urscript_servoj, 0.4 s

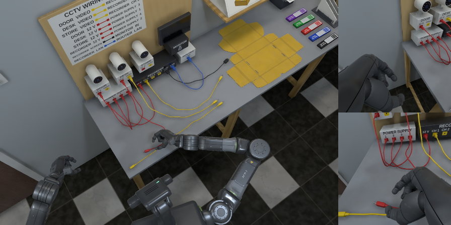R joints 117 58 -92 126 -110 41 -88, 516 -64 867, -4 71 -71, 100 6 0, 15, tips 14 26 124, 15 69 125, 7 43 74, -10 40 66, -21 39 59. L joints 153 75 -87 112 -78 86 -115, 466 297 1055, 11 -46 -88, -97 -24 0, 17, tips 15 -25 124, 15 -70 125, 6 -43 74, -10 -40 66, -21 -39 59. Torso joints 100. Base. Camera -9 -4 2246, 44 -12 -89, -32 -95 -3
servoj([2.0373, 1.0118, -1.6075, 2.1913, -1.9139, 0.7174, -1.5344]) # right
rq_move(215) # right
set_thumb([0.014, 0.026, 0.124]) # right
set_index([0.015, 0.069, 0.125]) # right
set_middle([0.007, 0.043, 0.074]) # right
set_ring([-0.010, 0.040, 0.066]) # right
set_little([-0.021, 0.039, 0.059]) # right
servoj([2.6738, 1.3174, -1.5202, 1.9475, -1.3573, 1.5068, -2.0092]) # left
rq_move(211) # left
set_thumb([0.015, -0.025, 0.124]) # left
set_index([0.015, -0.070, 0.125]) # left
set_middle([0.006, -0.043, 0.074]) # left
set_ring([-0.010, -0.040, 0.066]) # left
set_little([-0.021, -0.039, 0.059]) # left
set_torso([0.100])
set_base([0.000, 0.000, 0.0000])

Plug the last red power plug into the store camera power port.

servoj([1.9927, 1.0052, -1.6169, 2.1915, -1.9872, 0.7022, -1.4982]) # right
set_index([0.015, 0.068, 0.125]) # right
set_middle([0.006, -0.043, 0.073]) # left
set_base([0.000, 0.000, 0.0001])
